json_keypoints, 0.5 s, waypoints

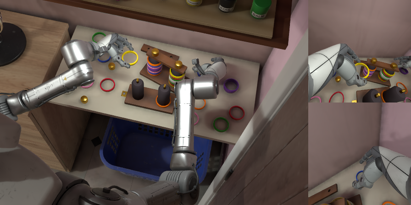R 806 -238 90, 40 57 -72, 80 -60 -3, 45, tips 12 9 134, 16 92 135, 7 47 80, -11 43 71. L 663 10 168, 23 -66 -72, -94 -35 2, 38, tips 12 -10 134, 16 -82 135, 7 -47 76, -11 -44 68. Base. Camera 13 -385 1287, 41 18 -89, 44 -90 2
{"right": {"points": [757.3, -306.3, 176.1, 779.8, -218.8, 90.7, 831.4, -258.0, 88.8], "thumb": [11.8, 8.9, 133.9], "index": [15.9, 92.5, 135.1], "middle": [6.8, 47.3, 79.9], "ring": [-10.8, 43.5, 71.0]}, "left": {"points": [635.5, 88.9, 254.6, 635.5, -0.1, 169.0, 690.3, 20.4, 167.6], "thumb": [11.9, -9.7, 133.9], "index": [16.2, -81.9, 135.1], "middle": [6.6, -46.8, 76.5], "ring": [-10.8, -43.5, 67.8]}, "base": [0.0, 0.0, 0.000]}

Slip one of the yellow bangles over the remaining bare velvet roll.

{"right": {"points": [779.9, -318.3, 115.5, 799.7, -229.9, 30.4, 852.6, -267.1, 28.7], "thumb": [11.5, 9.2, 133.9], "index": [15.9, 92.2, 135.1], "middle": [6.8, 47.3, 79.6], "ring": [-10.8, 43.5, 71.1]}, "left": {"points": [586.6, 32.0, 255.7, 585.2, -55.2, 170.4, 627.1, -43.7, 169.1], "thumb": [11.9, -12.7, 133.9], "index": [16.4, -79.9, 134.8], "middle": [6.6, -46.7, 76.9], "ring": [-10.8, -43.5, 68.3]}, "base": [0.0, 0.1, 0.000]}
